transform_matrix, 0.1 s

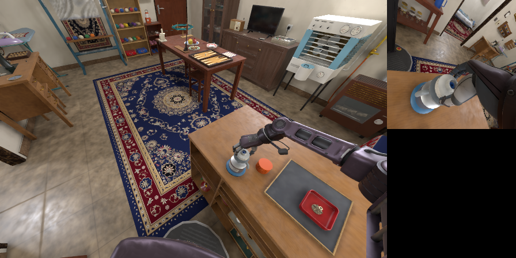R 495 -91 148, 0 0 -100, -25 97 0, 50, tips 13 8 105, 20 71 106, 5 71 105, -8 34 53, -18 33 48. Base. Camera 126 24 669, 63 22 -75, 33 -95 0
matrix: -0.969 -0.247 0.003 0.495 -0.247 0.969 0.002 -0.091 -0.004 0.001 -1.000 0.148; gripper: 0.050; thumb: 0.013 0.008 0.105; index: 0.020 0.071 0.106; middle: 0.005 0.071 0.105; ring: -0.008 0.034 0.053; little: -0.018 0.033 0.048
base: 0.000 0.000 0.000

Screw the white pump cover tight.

matrix: -0.980 -0.200 0.002 0.495 -0.200 0.980 0.003 -0.091 -0.003 0.002 -1.000 0.146; gripper: 0.035; thumb: 0.018 0.059 0.084; index: 0.018 0.045 0.100; middle: 0.004 0.041 0.094; ring: -0.008 0.034 0.052; little: -0.017 0.034 0.046
